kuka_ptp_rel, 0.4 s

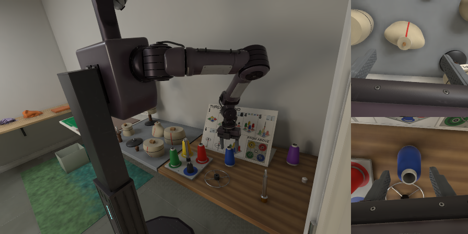R joints 81 47 -122 93 -52 -8 -56, 434 -266 106, -1 0 -100, 19 -98 0, 66. L joints 119 70 -133 98 -73 7 115, 446 422 292, 0 0 -100, 0 100 0, 110. Torso joints 871. Base. Camera -304 -656 645, 64 67 -37, 68 -72 -14

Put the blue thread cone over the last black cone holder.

R: PTP_REL {A1 -2.19, A2 -2.58, A3 -2.08, A4 -3.67, A5 3.74, A6 0.48, A7 -0.47}
L: PTP_REL {A1 0.23, A2 0.13, A3 0.05, A4 0.15, A5 -0.25, A6 -0.01, A7 0.00}
SET_torso({t1 -1.3})
